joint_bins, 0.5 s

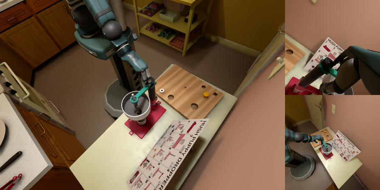R joints -81 13 128 -11 0, 128 519 284, 4 22 -97, 15 96 23, 39, tips 15 10 124, 14 84 125, 6 44 74. Torso joints 668. Base. Camera 379 821 788, -31 -43 -85, -68 73 -11

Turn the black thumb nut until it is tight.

130 138 114 132 128 82 128 128 128 128 127 127 128 128 128 128 128 128 128
